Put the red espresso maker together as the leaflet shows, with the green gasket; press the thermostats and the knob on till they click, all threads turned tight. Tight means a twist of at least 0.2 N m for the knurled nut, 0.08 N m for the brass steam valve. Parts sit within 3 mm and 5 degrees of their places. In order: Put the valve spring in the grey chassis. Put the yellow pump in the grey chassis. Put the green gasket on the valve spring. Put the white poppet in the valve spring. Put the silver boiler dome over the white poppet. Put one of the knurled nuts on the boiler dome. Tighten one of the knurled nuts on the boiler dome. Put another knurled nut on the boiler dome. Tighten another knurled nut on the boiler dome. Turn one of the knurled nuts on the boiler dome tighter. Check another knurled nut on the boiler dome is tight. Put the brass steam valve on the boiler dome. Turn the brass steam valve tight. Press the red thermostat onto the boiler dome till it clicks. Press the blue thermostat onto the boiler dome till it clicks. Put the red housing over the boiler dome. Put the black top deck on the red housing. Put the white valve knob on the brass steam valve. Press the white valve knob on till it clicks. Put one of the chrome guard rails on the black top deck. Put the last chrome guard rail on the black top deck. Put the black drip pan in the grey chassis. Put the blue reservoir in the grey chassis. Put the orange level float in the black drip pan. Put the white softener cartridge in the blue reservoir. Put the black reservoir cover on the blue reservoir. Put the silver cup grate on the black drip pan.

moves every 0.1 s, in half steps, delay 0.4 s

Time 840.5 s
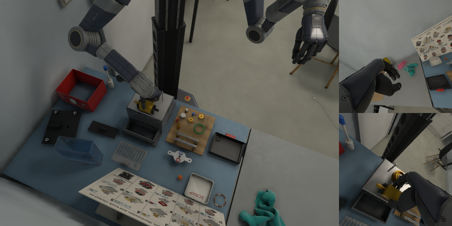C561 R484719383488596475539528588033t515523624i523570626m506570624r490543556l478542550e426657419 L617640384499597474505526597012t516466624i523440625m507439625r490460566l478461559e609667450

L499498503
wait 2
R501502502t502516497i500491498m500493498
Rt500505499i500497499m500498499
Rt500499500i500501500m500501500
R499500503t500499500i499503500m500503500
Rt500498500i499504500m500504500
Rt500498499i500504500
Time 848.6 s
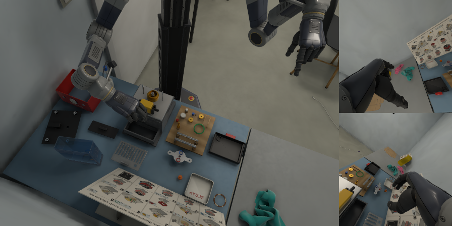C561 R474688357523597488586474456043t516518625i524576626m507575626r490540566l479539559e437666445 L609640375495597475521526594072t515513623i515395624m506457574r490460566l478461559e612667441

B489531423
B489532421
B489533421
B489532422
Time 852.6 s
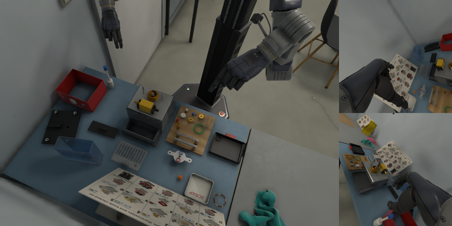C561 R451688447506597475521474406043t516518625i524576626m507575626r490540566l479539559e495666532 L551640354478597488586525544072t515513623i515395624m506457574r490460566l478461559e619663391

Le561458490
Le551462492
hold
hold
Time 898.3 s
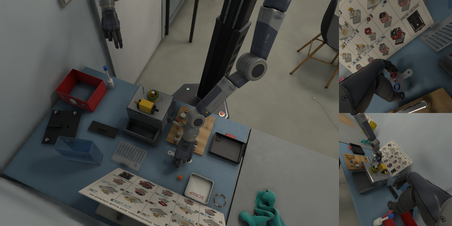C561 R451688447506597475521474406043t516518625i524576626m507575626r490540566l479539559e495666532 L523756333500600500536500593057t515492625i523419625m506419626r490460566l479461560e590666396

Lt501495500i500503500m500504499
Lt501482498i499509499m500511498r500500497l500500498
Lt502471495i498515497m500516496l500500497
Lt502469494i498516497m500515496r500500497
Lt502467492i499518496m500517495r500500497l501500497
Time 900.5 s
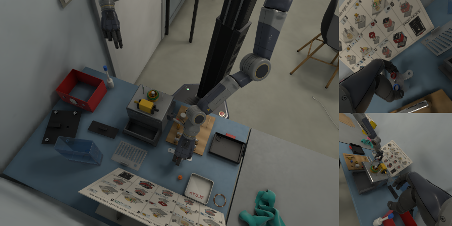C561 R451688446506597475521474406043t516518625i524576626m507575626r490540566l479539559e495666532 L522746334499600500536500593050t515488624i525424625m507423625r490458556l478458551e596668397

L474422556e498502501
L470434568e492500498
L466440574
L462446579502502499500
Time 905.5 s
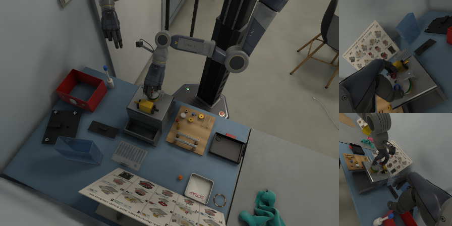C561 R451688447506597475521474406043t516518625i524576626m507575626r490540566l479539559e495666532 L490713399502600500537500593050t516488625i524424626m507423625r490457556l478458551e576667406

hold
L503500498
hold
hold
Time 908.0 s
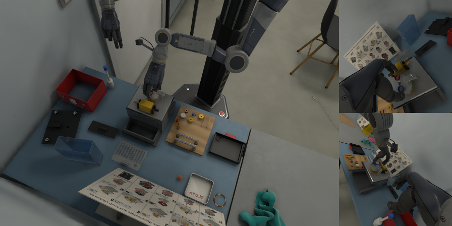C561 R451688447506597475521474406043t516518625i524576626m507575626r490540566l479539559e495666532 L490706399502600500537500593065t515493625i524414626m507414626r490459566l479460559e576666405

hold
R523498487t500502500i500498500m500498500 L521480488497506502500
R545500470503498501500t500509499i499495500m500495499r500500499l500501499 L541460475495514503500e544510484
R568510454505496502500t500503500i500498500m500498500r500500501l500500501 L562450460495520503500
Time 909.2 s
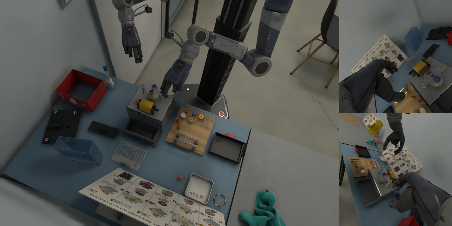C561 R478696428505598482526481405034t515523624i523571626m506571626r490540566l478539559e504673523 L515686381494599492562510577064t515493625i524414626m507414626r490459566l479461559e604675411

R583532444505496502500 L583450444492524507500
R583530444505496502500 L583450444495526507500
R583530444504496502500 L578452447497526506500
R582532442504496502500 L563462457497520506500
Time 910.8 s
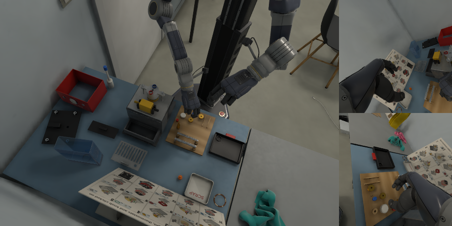C561 R540744385500600501538501408034t515522624i523571626m506572625r490540566l478539560e500668477 L552662354477597488586526544064t515493625i524414626m507414626r490459566l479461559e622673413

hold
hold
hold
hold
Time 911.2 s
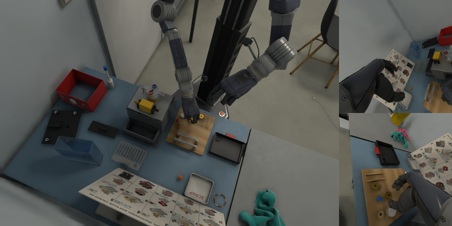C561 R540751385500600500538500407034t515522624i523571626m506572625r490540566l478539560e503667474 L552662354477597488586526544064t515493625i524414626m507414626r490459566l479461559e622673413

hold
hold
L497498506
R498498505
hold
R499498503
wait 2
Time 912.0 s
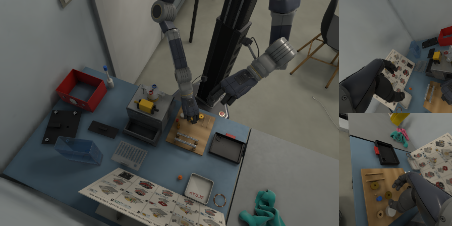C561 R540751385500600500538500407034t515522624i523571626m506572625r490540566l478539560e503667475 L551662355477597488586526544064t515493625i524414626m507414626r490459566l479461559e622673413

R503512501
R506530499501500502500
R506536499
R503534501
R499522503
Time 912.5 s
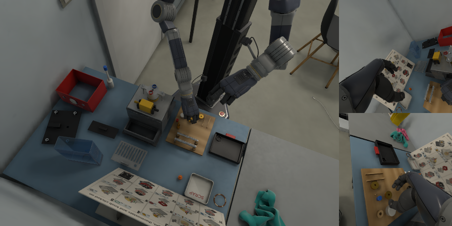C561 R540753385500600500538500407034t515522624i523571626m506572625r490540566l478539560e503667474 L551662355477597488586526544064t515493625i524414626m507414626r490459566l479461559e622673413

hold
hold
R500498504
hold
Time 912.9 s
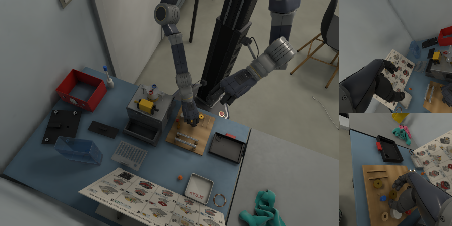C561 R540759384500600501538501407034t515522624i523571626m506572625r490540566l478539560e507666469 L552663355477597488586526544064t515493625i524414626m507414626r490459566l479461559e622673413

hold
Rt500501500i500498500m500498500
Rt500505500i500495500m500495500
Ri500495500m500495500
Ri500494500m500495500
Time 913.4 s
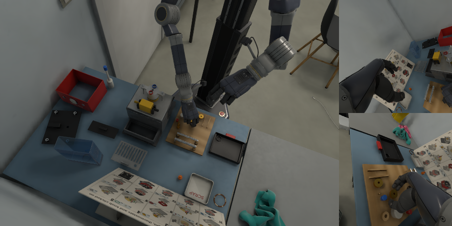C561 R540759384500600501538501407033t515523624i523570626m506571625r490540566l478539560e507666469 L551662355477597488586526544064t515493625i524414626m507414626r490459566l479461559e622673413

Rt500503500i500494500m500495500
Rt500503500i500494500m500495500
Rt500504500i500499500m500495500
Rt501500500i500498499m500499500
Rt501506499i499496499m500498499r500500499l501500499
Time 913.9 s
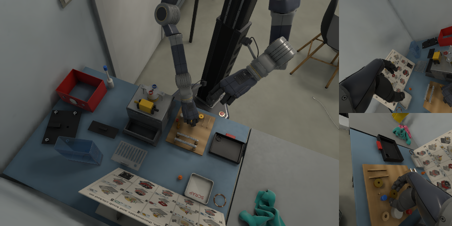C561 R540759384500600501538501407022t515527624i524564626m506564625r490540566l478539560e507666469 L551662355477597488586526544064t515493625i524414626m507414626r490459566l479461559e622673413

Rt501511497i499493498m500496498r500500497l501500497
hold
Ri499493498m500495498r500500497
Rr500500497l501500497
Rr500500497
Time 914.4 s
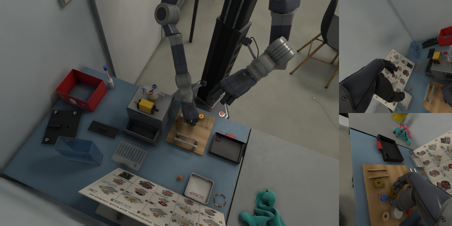C561 R540759384500600501538501407020t515527624i524562626m506563625r490540566l479539559e507666469 L551662355477597488586526544064t515493625i524414626m507414626r490459566l479461559e622673413

Rr500500497
Rr500500497l500500498
R499480503
R502456503
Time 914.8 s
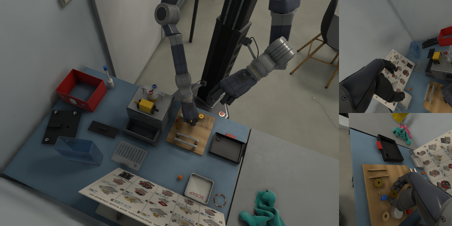C561 R540759384500600501538501407019t515528624i524562626m507562625r490540561l479539555e507666469 L551662355477597488586526544064t515493625i524414626m507414626r490459566l479461559e622673413

R502430503r500501498l500501499
R500410504
R498398504500506500500t501512497l500501499e473504529
R498398505500512500500t501513497i499493498m499494498r499501499l500501499
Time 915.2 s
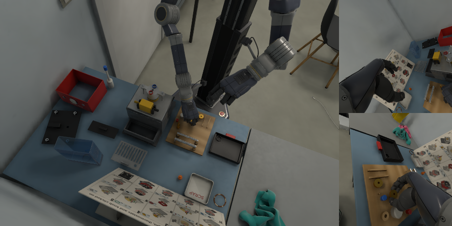C561 R540756384500600501538501407019t515528624i524562626m507562625r491540559l479539553e505666472 L551662355477597488586526544064t515493625i524414626m507414626r490459566l479461559e622673413

R494400506500518500500t501515496i499492497
R487400505500522500500m500493497r499501499l500501499
R476402511502524499500r500501499
R465406515502524499500
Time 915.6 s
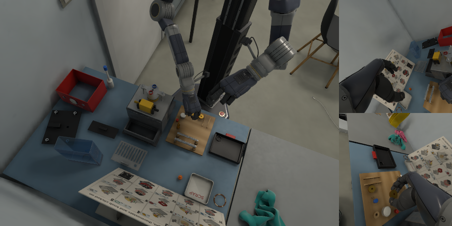C561 R540736385500600500535500406019t515528624i524562626m507562625r491541557l479540552e500668479 L551662355477596488586526544064t515493625i524414626m507414626r490459566l479461559e622673413

R447420521501524502500i498492498r500501499
R431438525501524502500e485500522
R420454529502524499500
R410466533502524499500
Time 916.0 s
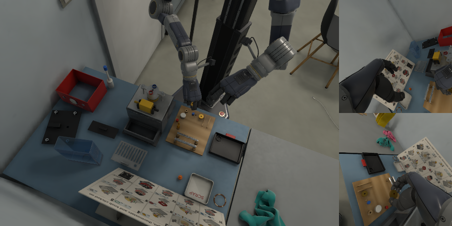C561 R536714386500600500518500402018t515529624i524561625m507562625r490542556l478541551e499669484 L552662355477596488586526544064t515493625i524414626m507414626r490459566l479461559e622673413

R409472534502524499500
R408474532500524500500
R409474531501524502500
R408474532501524502500t501512497i499493498m499495498r500501500
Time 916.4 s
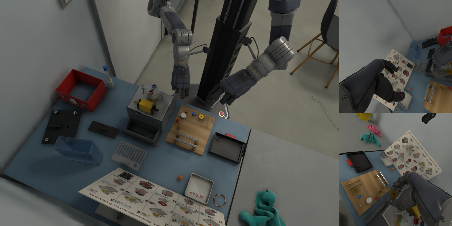C561 R520702391500600500499500400018t515529624i524561626m507562625r490543556l478541551e497671491 L551662355477597488586526544064t515493625i524414626m507414626r490459566l479461559e622673413

R408480532500524500500e486498520
R408490532500524500500t501510497i499494498m499496498
R424514527500520500500
R451544519500516500500
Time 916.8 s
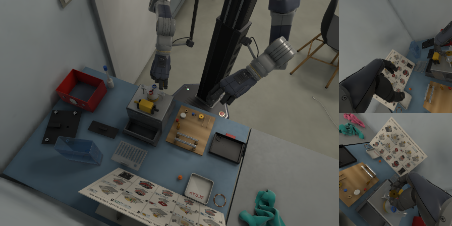C561 R496695399500600500478500403018t515528624i524562626m507562625r490543556l478541551e498672497 L551662355477597488586526544064t515493625i524414626m507414626r490459566l479461559e622673413

R476548511501510502500t501511497
R493534504t501512497
R501516502t501513497i499493498m500495498
hold
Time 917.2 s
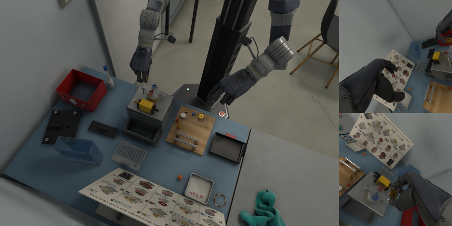C561 R480699404501600500463500407019t515528624i524561626m506562625r490543556l478541551e498673502 L551662355477597488586526544064t515493625i524414626m507414626r490459566l479461559e622673413

R501500502
hold
hold
hold
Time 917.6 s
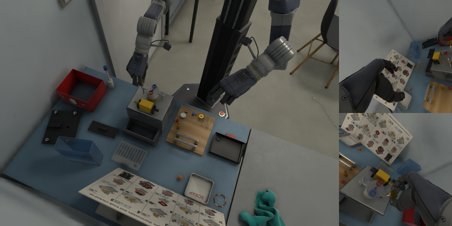C561 R479704404500600500461500408018t515529624i524562626m506562625r490543556l478541551e501674503 L551662355477597488586526544064t515493625i524414626m507414626r490459566l479461559e622673413

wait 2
R501498502
hold
R501498502
hold
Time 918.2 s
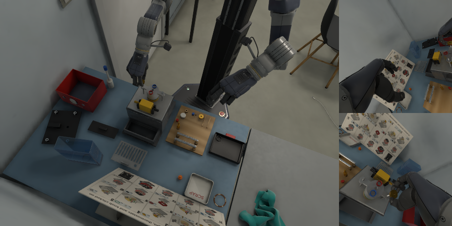C561 R479704404500600500461500408018t515529624i524562626m506562625r490543556l478541551e501674503 L551662355477597488586526544064t515493625i524414626m507414626r490459566l479461559e622673413

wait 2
R503500501501500497500
R503504501
R503506501501500497500
R503508501
R503508501
R504508502
R502508503
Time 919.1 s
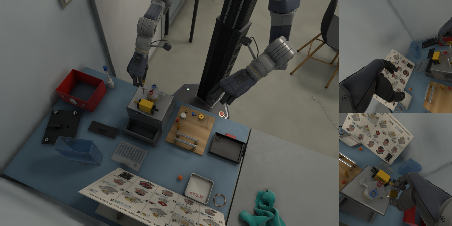C561 R479705404502600501461502408018t515529624i524562626m506562625r490543556l478541551e500673502 L551662355477597488586526544064t515493625i524414626m507414626r490459566l479461559e622673413

R499510503t500513497m501495499
R501510502t500511497i499494498m501497499
R501508502
R501506502m500496498
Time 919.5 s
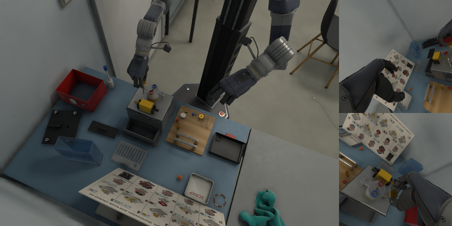C561 R480707404502600501461502408018t515529624i524561626m506562625r490543556l478541551e501674502 L551662355477597488586526544064t515493625i524414626m507414626r490459566l479461559e622673413

R501504502
hold
hold
hold
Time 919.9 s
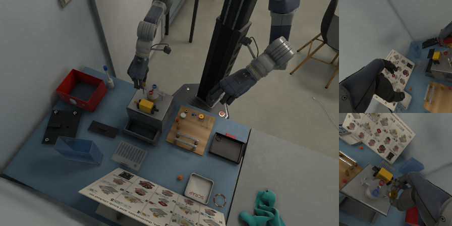C561 R480709404502600501461502408019t514528624i524561625m507562625r490543556l478541551e502674503 L551662355477597488586526544064t515493625i524414626m507414626r490459566l479461559e622673413

Rt503513497
Rt503514496i499494498m499495498
Rt503516496i498493498m499494498
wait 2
R502502503498500501500
R504502502498500504500
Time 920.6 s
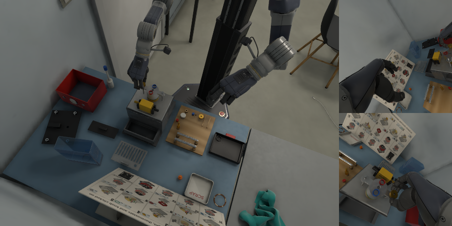C561 R480709404502600501461502408018t514528624i524561625m506562625r490543556l478541551e502674503 L551662355477597488586526544064t515493625i524414626m507414626r490459566l479461559e622673413

hold
R502502503500502500500
R501502502500508500500
R501502502500520500500
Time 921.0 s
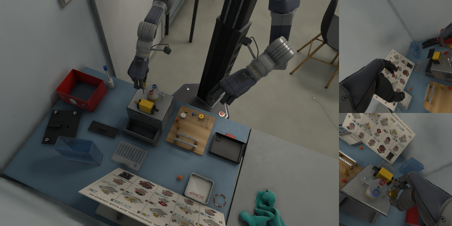C561 R480709404500600500461500408018t514529624i523561625m506562625r490543556l478541551e503674503 L551662355477597488586526544064t515493625i524414626m507414626r490459566l479461559e622673413

R503502501500546500500
R503502501500570500500
R503502501500582500500e489492460
R503502501500586500500
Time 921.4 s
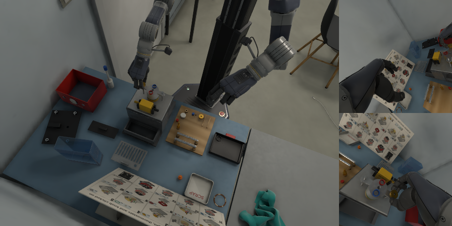C561 R480709404500600500455500411018t514529624i523561626m506562625r490543556l478541551e504675503 L551662355477597488586526544064t515493625i524414626m507414626r490459566l479461559e622673413

R503502501500586500500
R503502501500580500500
R503500501501550502500t505515496i499492498
hold
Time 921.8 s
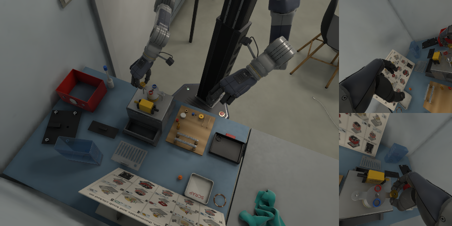C561 R480709404501600500413500451018t513529624i523561626m506563625r490543556l478541551e503674495 L551662355477597488586526544064t515493625i524414626m507414626r490459566l479461559e622673413

hold
hold
R501498502
hold
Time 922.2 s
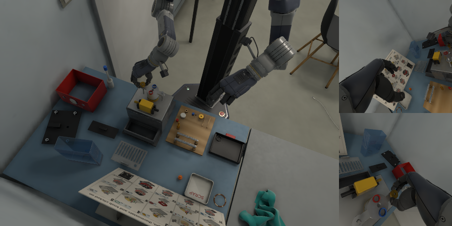C561 R479709404500600500401500487018t514529624i524561626m506563625r490543556l478541551e501671485 L551662355477597488586526544064t515493625i524414626m507414626r490459566l479461559e622673413

R501500502
hold
R501498502
hold
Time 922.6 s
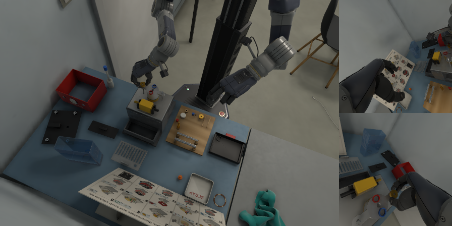C561 R479709404500600500401500487018t515529624i524562626m506563625r490543556l478541551e501671485 L551662355477597488586526544064t515493625i524414626m507414626r490459566l479461559e622673413

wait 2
R503500501t502510497i499493498m500495498
R504502500t501503499i500498499m500499499
Rt500499500i500501500m500501500
R503502501499498498500t500498500i500502500m500502500
R503502501499492498500t500496500i499503500m500503500
R501500502500480500500t500495500i500505500m500504500
R501500502500448500500t500497500i500506499r500500503l501498503
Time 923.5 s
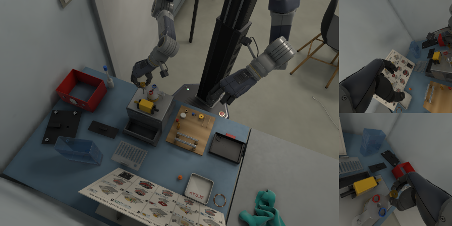C561 R480709404500600500401500487019t515529624i524562626m506564625r490543556l478541551e501671485 L551662355477597488586526544064t515493625i524414626m507414626r490459566l479461559e622673413

R500500504500416500500i500504500m500502500r500498506l500498505 L500498504
R499498507500404500500i500501500r500498504l500499504
R498498505500402500500r500498505l500500502e507508553
R498498504498402501500r500499505l500500502
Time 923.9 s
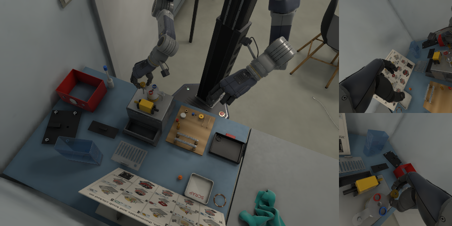C561 R480709403500600500404500473028t514525624i524567626m506568625r490543556l478541551e502673491 L551663355477597488586526544064t515493625i524414626m507414626r490459566l479461559e622673413

R498500501497404499500
R498500501497404499500
R499498503500402500500r500500501l501500502
R498498504500400500500
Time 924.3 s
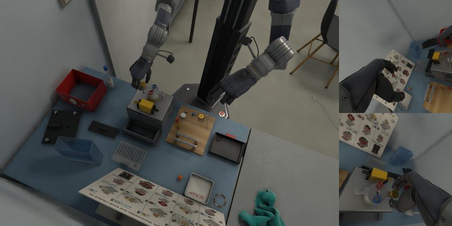C561 R480709404500600501454501411030t514524624i524569626m506569625r490541563l478540556e504675502 L551662355477596488586526544064t515493625i524414626m507414626r490459566l479461559e622673413

R498498504499400498500
R499498503499400498500l500500501
R501496502501400497500
R502496499501400497500
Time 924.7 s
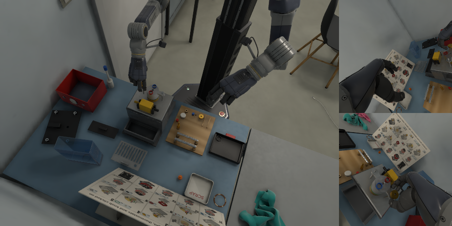C561 R480710404499600501527501404030t514524624i524569626m506569625r490540566l479539558e490669502 L551662355477597488586526544064t515493625i524414626m507414626r490459566l479461559e622673413

R502496499499400498500e464428401
R503496501500400500500
R501496502500406500500
R503496501499440498500
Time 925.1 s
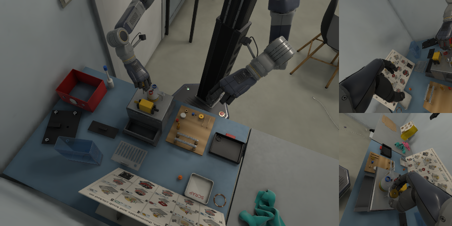C561 R479710404500600501581501441030t514524624i524569626m506569625r490540566l479539559e477656487 L551662355477597488586526544064t515493625i524414626m507414626r490459566l479461559e622673413

R501496502499478498500
hold
R500498504
hold
